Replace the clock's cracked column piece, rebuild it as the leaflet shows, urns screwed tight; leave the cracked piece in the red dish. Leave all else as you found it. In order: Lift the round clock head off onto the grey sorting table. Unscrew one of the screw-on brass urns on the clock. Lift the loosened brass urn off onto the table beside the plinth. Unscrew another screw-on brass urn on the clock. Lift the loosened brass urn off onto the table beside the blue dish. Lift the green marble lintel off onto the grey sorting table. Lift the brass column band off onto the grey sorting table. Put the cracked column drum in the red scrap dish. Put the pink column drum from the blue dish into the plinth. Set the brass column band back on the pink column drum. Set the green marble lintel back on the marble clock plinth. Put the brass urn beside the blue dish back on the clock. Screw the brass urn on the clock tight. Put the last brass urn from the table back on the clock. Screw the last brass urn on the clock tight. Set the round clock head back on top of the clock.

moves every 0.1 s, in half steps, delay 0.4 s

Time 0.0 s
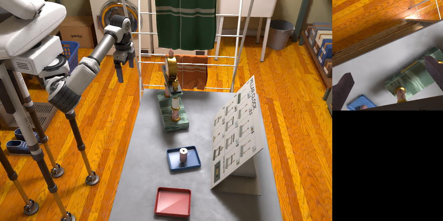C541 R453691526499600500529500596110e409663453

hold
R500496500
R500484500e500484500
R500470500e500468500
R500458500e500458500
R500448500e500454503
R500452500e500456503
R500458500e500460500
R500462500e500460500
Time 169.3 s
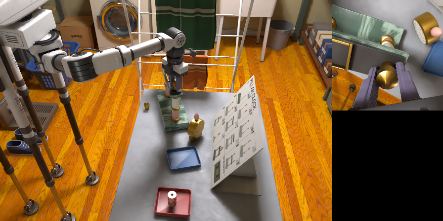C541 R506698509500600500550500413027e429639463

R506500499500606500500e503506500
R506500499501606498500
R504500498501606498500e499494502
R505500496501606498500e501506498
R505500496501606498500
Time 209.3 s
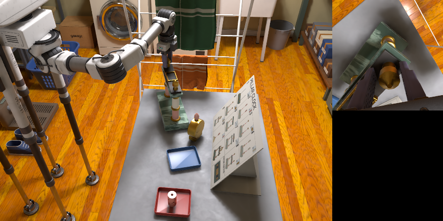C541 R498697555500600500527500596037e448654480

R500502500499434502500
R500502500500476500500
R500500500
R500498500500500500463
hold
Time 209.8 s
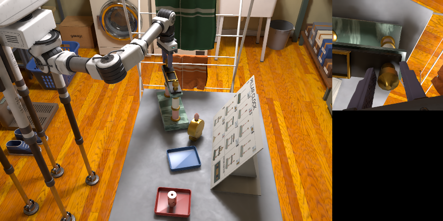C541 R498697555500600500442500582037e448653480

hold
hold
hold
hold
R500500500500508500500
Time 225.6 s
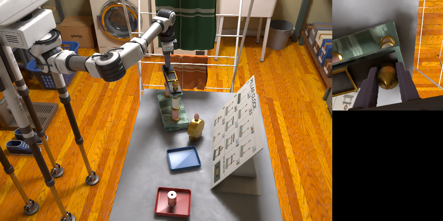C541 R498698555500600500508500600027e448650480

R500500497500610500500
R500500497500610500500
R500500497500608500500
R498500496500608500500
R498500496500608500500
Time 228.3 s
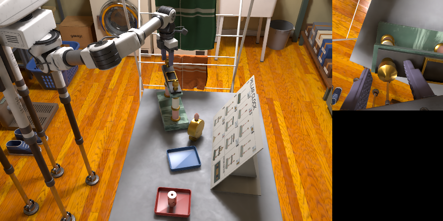C541 R498692555500600500553500415050e445639482

R566490440
R570498425
R566504417
R556510410
R547514405501498498500
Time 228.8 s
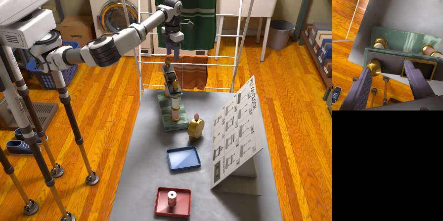C541 R508684546500600500553500415066e445637483

R538520404503492492500
R531526403507484488500
R521530403509480484500
R514536403511480486500
R506544406511480486500
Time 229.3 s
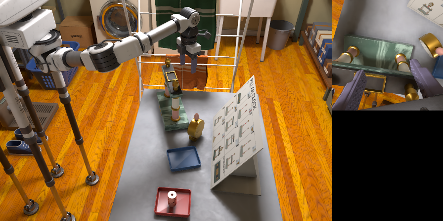C541 R523687522502600501556500417068e443642478

R500552412513480487500
R493562420513480487500
R491570430513480487500
R491578446513482490500
R496578459512484491500
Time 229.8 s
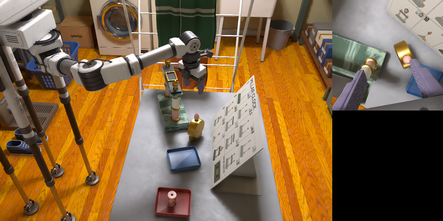C541 R526697497513598513570500429068e433653462

R498562476509488492500
R500540490506492495500
R500518497
hold
hold
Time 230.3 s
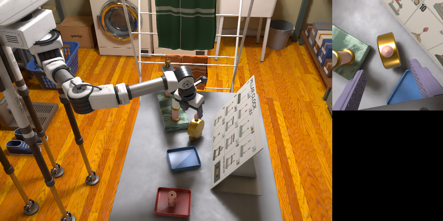C541 R524716484519595526581500441068e424668453

R502512504
R507526508
R512542514500498500500
R514554518
R515560519
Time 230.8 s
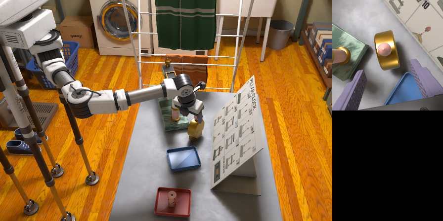C541 R524719484520594528582500442068e423670453

R512558517
R509546514
R507532510
R504516505
hold
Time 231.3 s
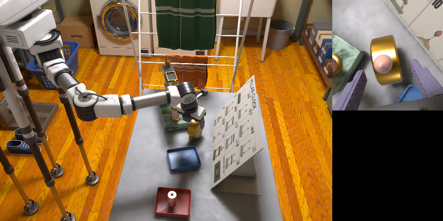C541 R528733488519594528582500443068e427677456

hold
R500500500500500500460
R500500500500500500460
R500500500500500500460
hold
R500500500500500500460
R500500500500500500460
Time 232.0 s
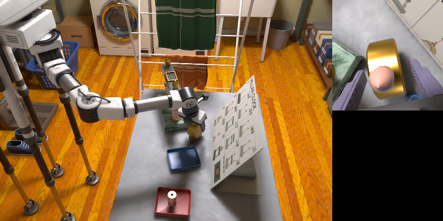C541 R529738489519594528582500443068e428679457

R500500500500500500460
hold
hold
hold
R500492500
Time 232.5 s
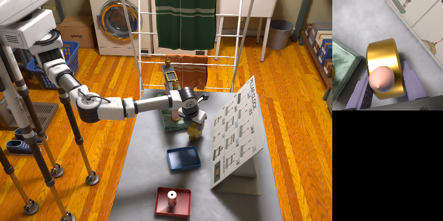C541 R529737489519594528582500443040e428679457

R500480500
R500462500
R500450500
R498454499
R500468500
R500482500
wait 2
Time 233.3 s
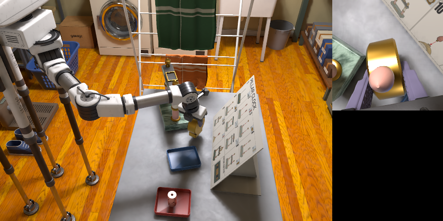C541 R529729489519594528582500443040e428675456

hold
R499484502500498500500
R501466506500492500500
R505440516500482500500
R509422532501474498500
R510412550501468498500
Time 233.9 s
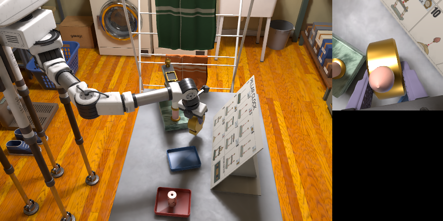C541 R529727489519594528582500443040e428673456

R507412560500466500500
R502414570500464500500
R495418572500464500500
R484420573500464500500
R474422573501466498500
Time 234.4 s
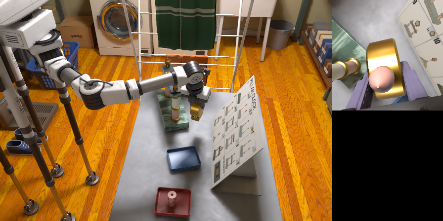C541 R531707499512594532594500465040e435664463

R462426569501466498500
R449428564502464501500
R435432556502466501500
R425440549500470500500
R422454536500482500500
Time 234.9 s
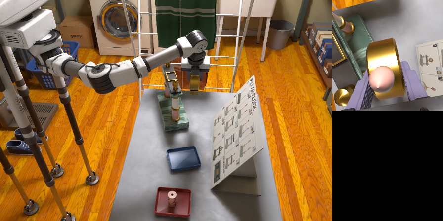C541 R526687519501594534600500497040e441654470

R428470525
R449492511
R472510504
R489518502
R497518500
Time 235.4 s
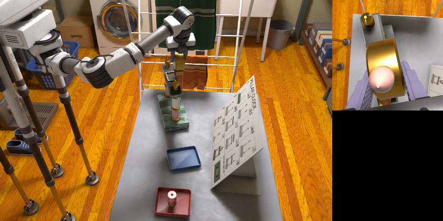C541 R507674531494594533598500518040e437649467

R498510499
hold
hold
hold
R503500500498500503500
